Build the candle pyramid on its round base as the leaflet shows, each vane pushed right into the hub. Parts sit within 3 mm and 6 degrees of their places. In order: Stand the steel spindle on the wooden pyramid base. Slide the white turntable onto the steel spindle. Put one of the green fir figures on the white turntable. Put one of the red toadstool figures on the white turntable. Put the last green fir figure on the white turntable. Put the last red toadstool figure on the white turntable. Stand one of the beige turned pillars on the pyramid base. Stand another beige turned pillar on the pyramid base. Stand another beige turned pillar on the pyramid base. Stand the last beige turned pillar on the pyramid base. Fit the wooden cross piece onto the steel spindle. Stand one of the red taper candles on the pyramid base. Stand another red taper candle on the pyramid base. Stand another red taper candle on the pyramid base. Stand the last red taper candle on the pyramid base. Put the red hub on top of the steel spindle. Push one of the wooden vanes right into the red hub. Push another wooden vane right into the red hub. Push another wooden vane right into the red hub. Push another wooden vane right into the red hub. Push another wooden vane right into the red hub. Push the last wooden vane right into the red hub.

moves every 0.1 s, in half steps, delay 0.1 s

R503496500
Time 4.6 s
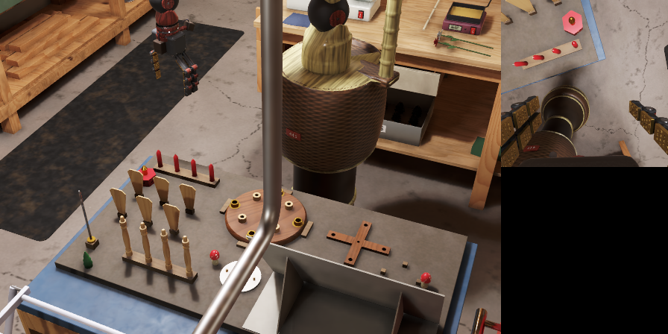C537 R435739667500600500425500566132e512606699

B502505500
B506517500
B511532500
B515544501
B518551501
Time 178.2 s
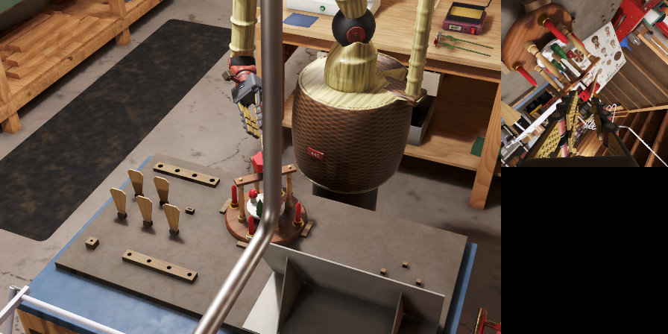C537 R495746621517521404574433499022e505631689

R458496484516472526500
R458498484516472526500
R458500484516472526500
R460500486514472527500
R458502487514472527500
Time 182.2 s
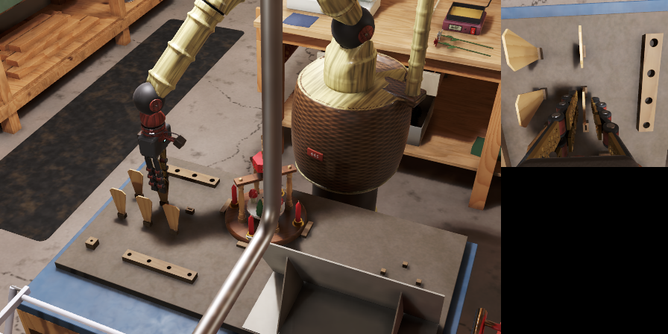C537 R428777600499600500542500591022e498641644

R501498501500500500478
hold
hold
hold
hold
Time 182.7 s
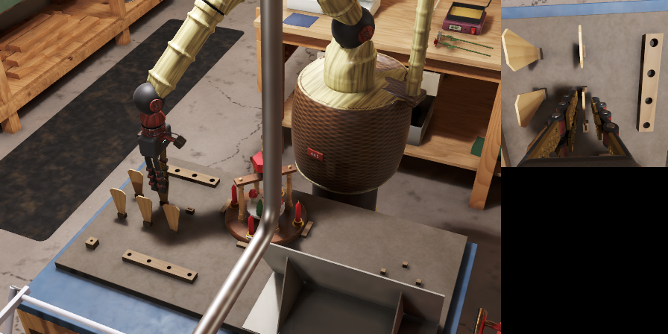C537 R428777600499600500542500591022e497641644

hold
hold
hold
hold
hold
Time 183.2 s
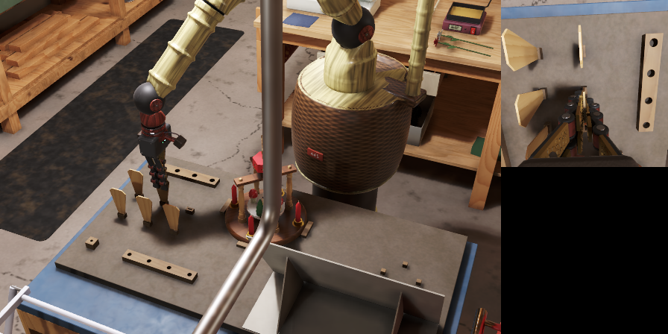C537 R428777600499600500542500591002e497641644

R504492502
R504484502
R503474500
R501468501
R504462502500504492500
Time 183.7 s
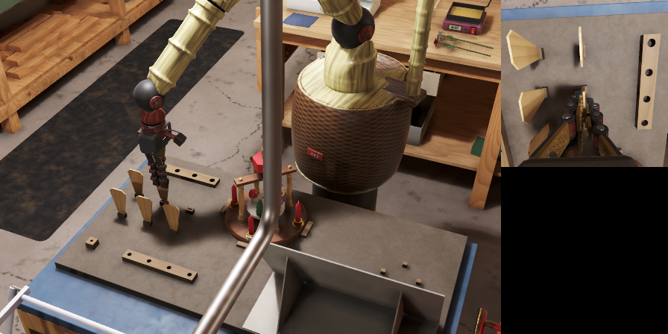C537 R428774600499600500542500591002e498640644

R508460500499512479500
R513460499498518469500
R516462499499522463500
R525466501499522463500
R532472503499522463500
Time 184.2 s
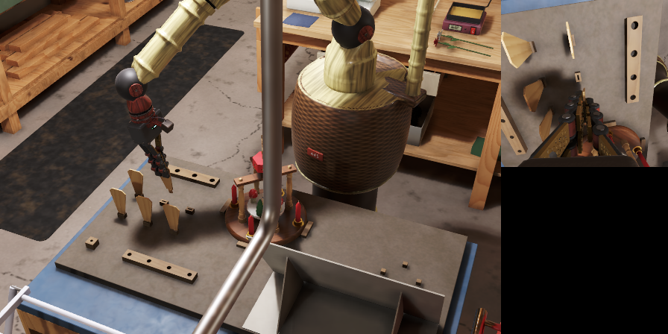C537 R431765600521598498553490584002e495640646

R540476502499520463500
R542480502499520463500
R544482500499522463500
R544484500499522463500
R541484500499522463500
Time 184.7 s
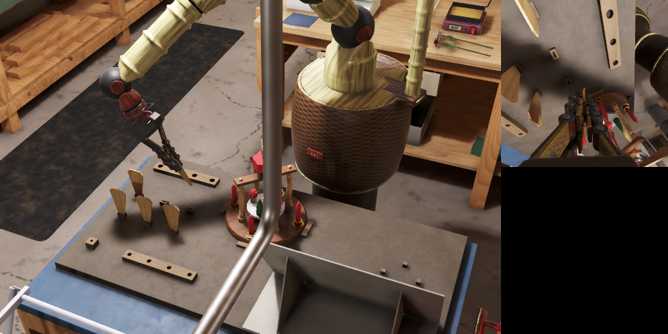C537 R440760600549587491562473574002e488646648

R542484502499522463500
R542484502497522462500
R542484502497520462500
R541484500499520463500
R541484500499520463500
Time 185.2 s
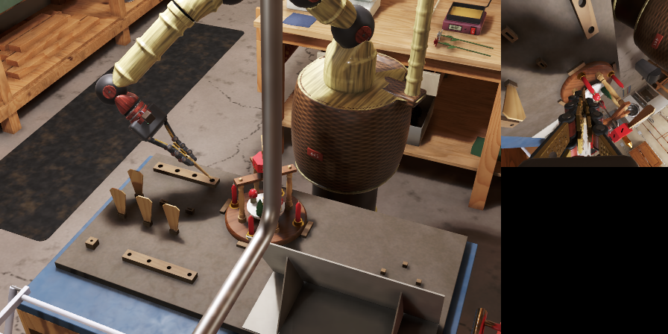C537 R450756600571567479563453562002e482652651

R542484502499522463500
R542484502499522463500
R542484502499522463500
R541484500497522464500
R540484502497520464500
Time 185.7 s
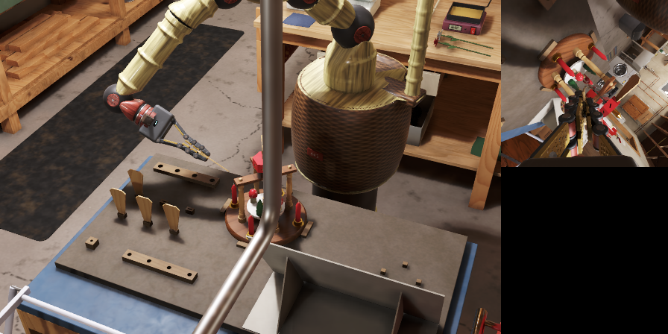C537 R460753601583542464556435551002e479656655

R540482502500520465500
R540484502500520465500
R540482499499522463500
R541482500499522463500
R540484502497522464500
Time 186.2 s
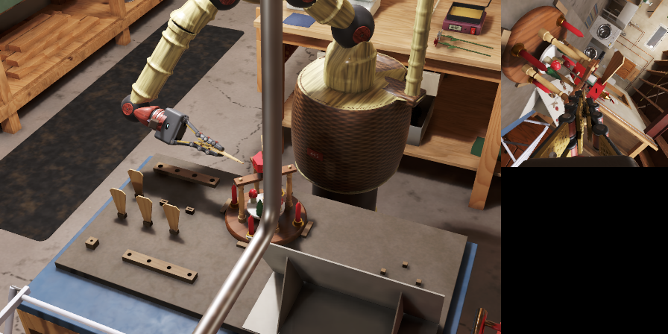C537 R470750600584515448541419543002e477659659

R537484502498516472500
R537486502499510484500
R528488501500504494500
hold
hold
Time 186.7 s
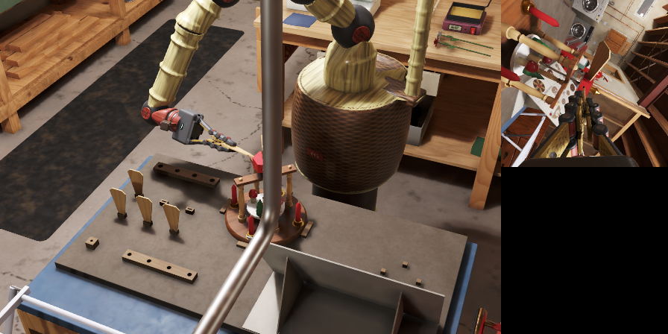C537 R477747601579501439531414539002e478659661

R501498499500498500500
hold
R507498499
R510498499501498499500
R511498498
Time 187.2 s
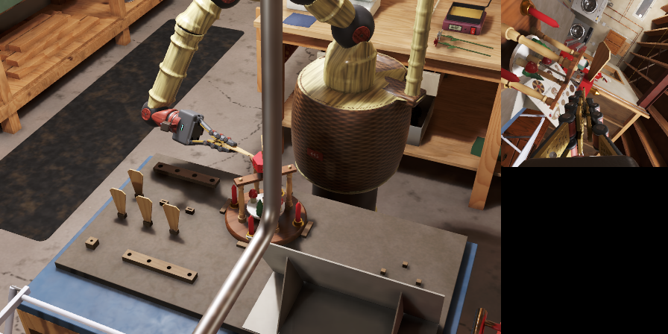C537 R477747601580501439531413540002e478659661

R510498496
R507498496
R506498497
R506498497
R506498497
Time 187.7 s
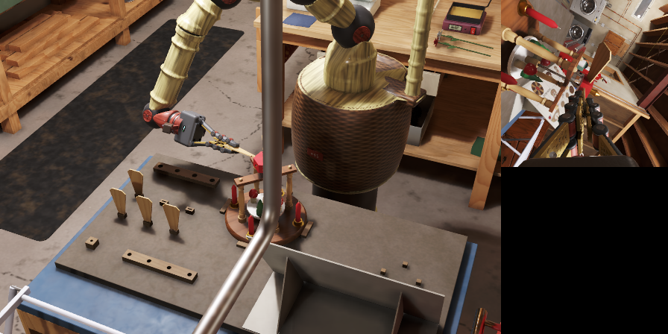C537 R479747600580500440530413539002e478659660

R507498496
R509496498
R510496496
R510496496
R509498495
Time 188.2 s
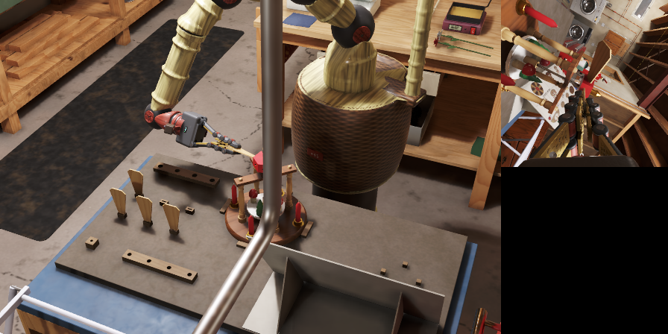C537 R480747599580500440530413539002e478659659

R507496496
R507496496
R509496498
R509498498
hold
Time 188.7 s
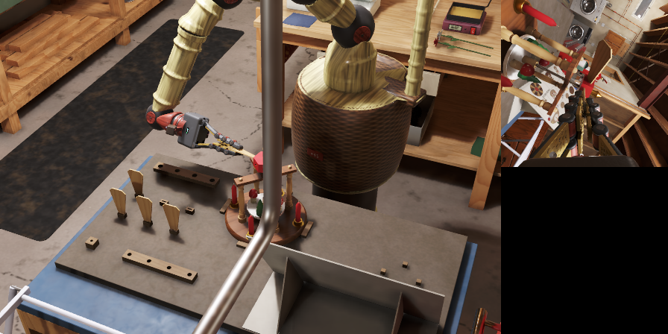C537 R482748598580500440530413539002e479658658

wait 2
R503496500
R504496502500502500500
R511496509500514500500
R519498518500528500500
R526498525499536501500
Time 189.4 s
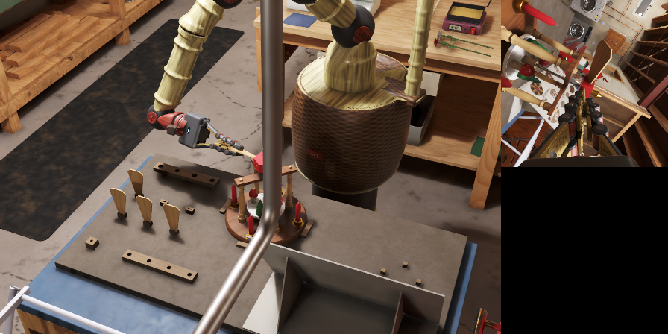C537 R482748598578500437531413538002e479657659

R526496525499536501500
R526498519500536503500
R526498517501536501500
R528498515500536500500
R530498515500536500500
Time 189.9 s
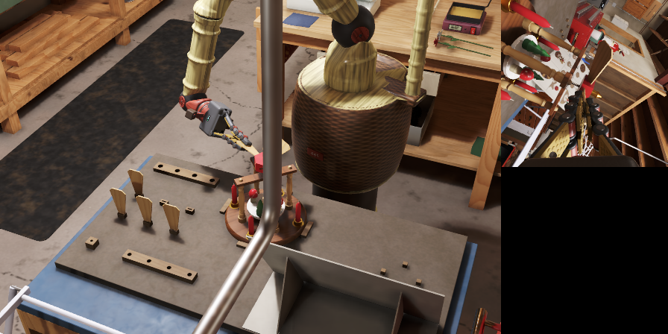C537 R488748603554500416543414527002e484649670

R532498514499536501500
R532498511499536501500
R532498508499536501500
R532498506500534500500
R534498504500536500500
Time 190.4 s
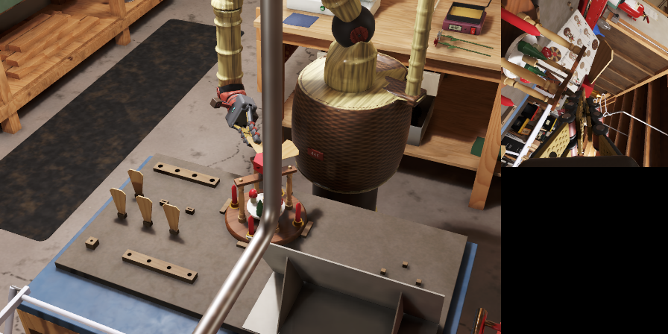C537 R496748606523499403550414513002e490645676

R535498503499536501500
R534498501500536503500
R531496498500534503500
R521498499500522500500
R511498500
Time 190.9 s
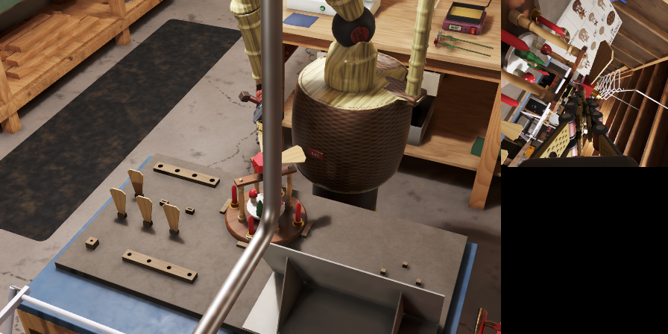C537 R503748607492499400552415496002e495645674

hold
hold
hold
hold
hold
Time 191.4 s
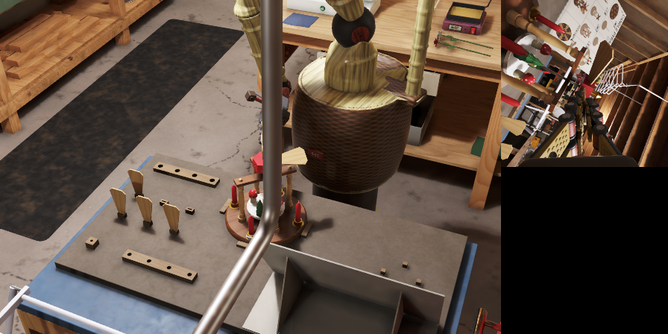C537 R504748607488499401552414495002e495646673

R503498500500500500526
hold
hold
hold
hold
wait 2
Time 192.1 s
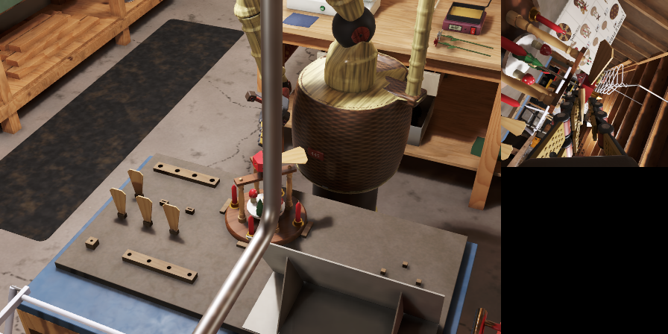C537 R504748607488499401551414495017e495646672

hold
hold
hold
R505496526
R510498567
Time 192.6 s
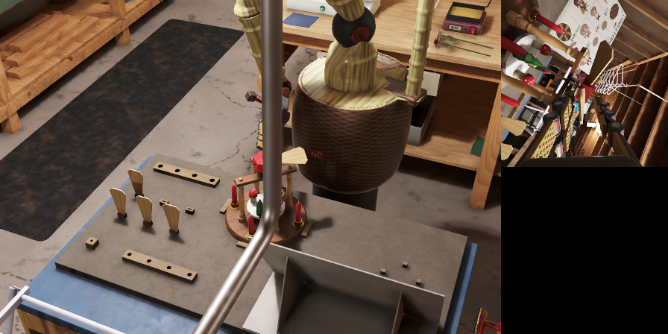C537 R505748607488499401551414495032e495646672

R508496588503494506490
R500494576509484516500
R481492545515474525500
R464494511517470528500
R454492488517470528500
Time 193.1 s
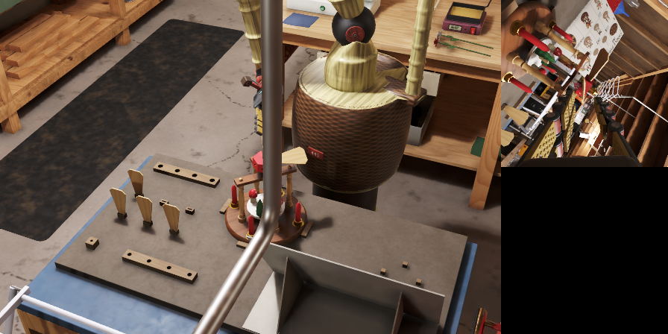C537 R503747623500505400562421496029e496642693

R450490478517472528500
R451488480516472526500
R453488481516472526500
R451490482514472527500
R451490480514474527500
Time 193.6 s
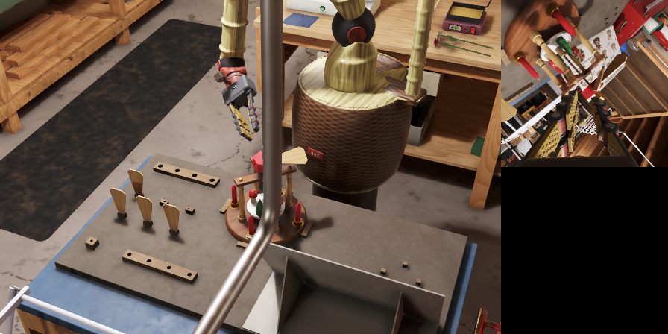C537 R490746618522522405578438504022e501631687

R453490478516474526500
R453490478517474528500
R451490480517472528500
R451490480516472526500
R451490480516474526500
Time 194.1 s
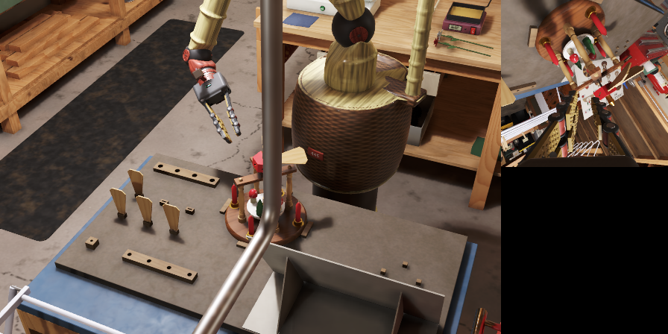C537 R477744613537542417588457517022e503625680

R451490480514474527500
R453492478514472527500
R454494477516472526500
R454496474517474528500
R454500471517474528500
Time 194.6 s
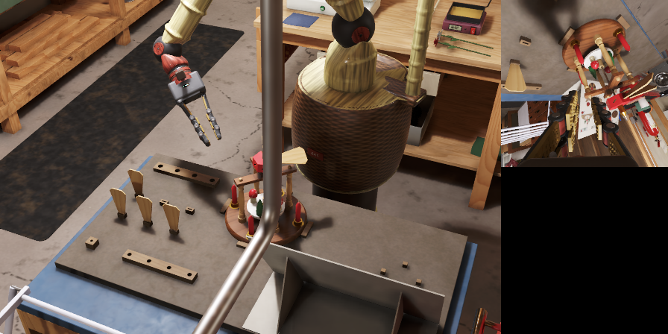C537 R464743607544561434590474535022e502624672

R457502469514472527500
R459506467514472527500
R460508466514474527500
R462510464516474526500
R466512463517474528500
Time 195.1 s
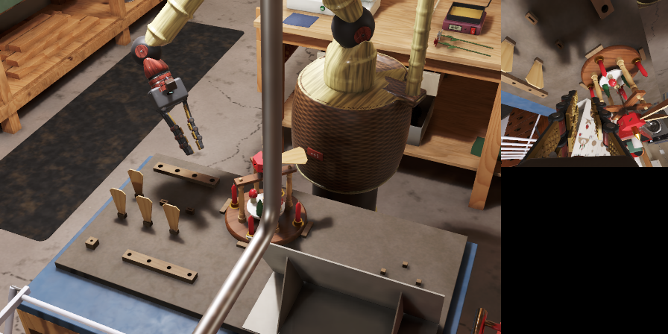C537 R452745599541579454583488554022e501626663

R469516461516472529500
R473518459516472529500
R478522458516472526500
R479526457514474527500
R482528457514474527500
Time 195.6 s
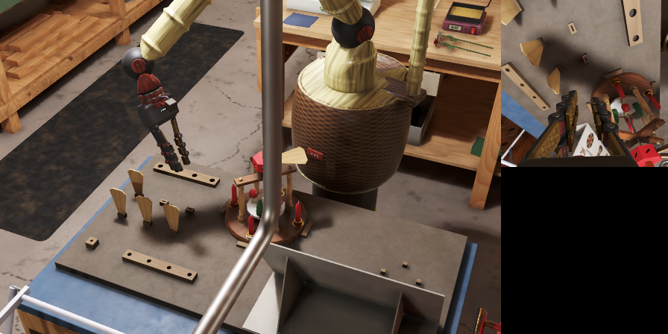C537 R444750589531591474571496570022e500630651

R486528458516472529500
R489528458516472529500
R492530459516472526500
R493532457516472526500
R493530460513478523500
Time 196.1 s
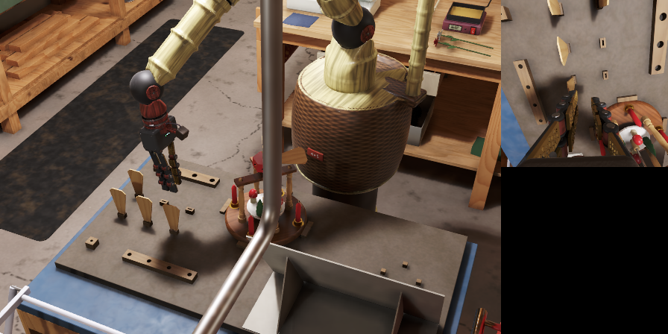C537 R439759577511599494549500587022e503635639

R496526466508486517500
R497518479504492510500
hold
hold
hold
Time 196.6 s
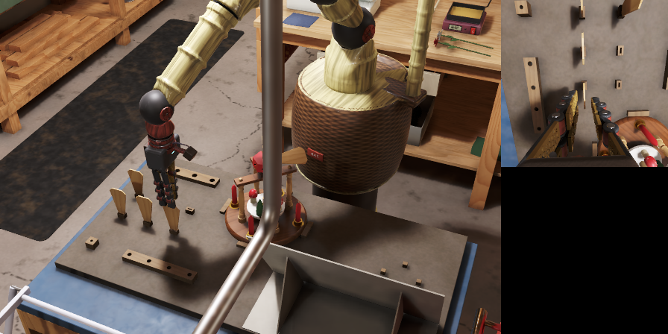C537 R438764570501600500541499591022e504639631

R503496503
hold
hold
R499498501
hold
hold
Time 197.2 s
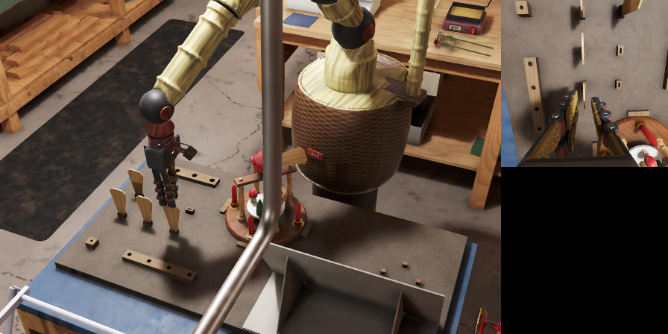C537 R438764570500600500541500591022e504639631

hold
R501534501
R500568503500502500500
R501572504500502500500
R499540501
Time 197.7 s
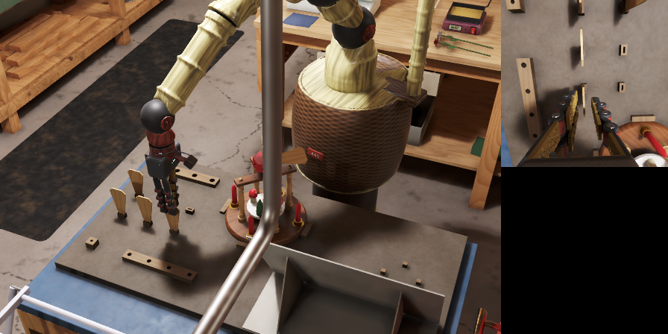C537 R438771571501600500541499591022e502643629

R501512501
R504500504
hold
R501496501500500500478
hold
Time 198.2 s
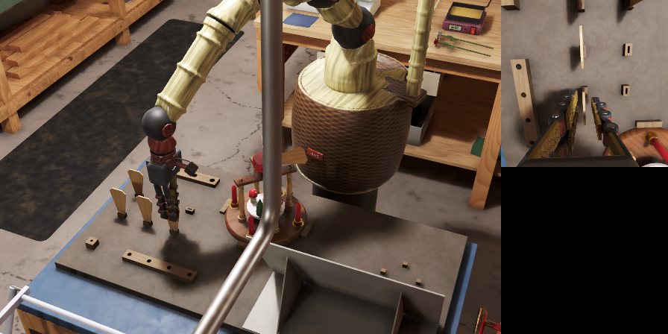C537 R438777571500600500542500591022e501646628

R501498501
hold
hold
hold
hold
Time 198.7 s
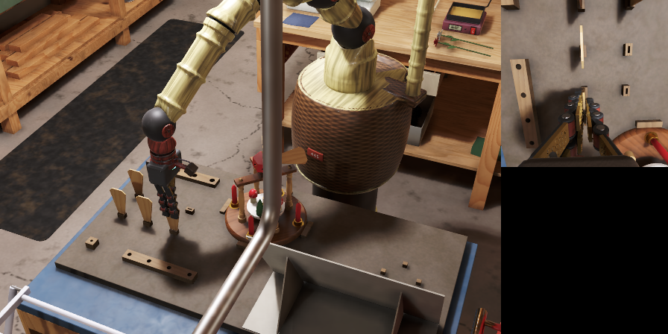C537 R438777570500600500542500591003e501646628

hold
R501496501
R501488501
R501480501
R501470501
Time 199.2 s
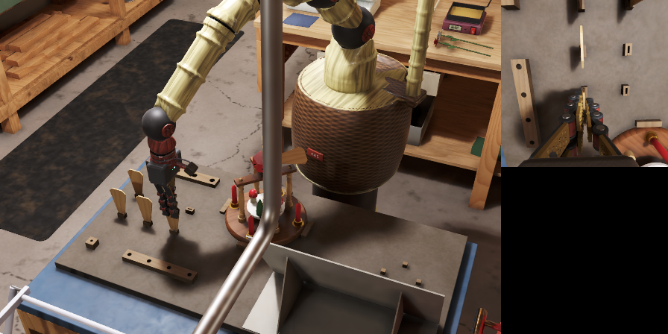C537 R438777570500600500542500591002e501646628

R503466503
R504460504499508487500
R508458506500516473500
R511460509499520463500
R519468515497520462500
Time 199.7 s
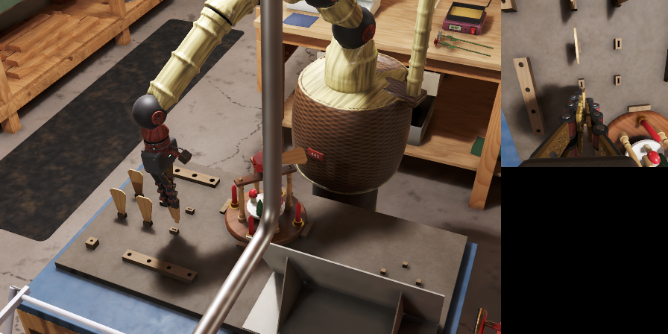C537 R439767571511599499548495588002e501644630

R525474521497520462500
R532478525499522463500
R534484525499522463500
R537488526499520463500
R534490525499520463500
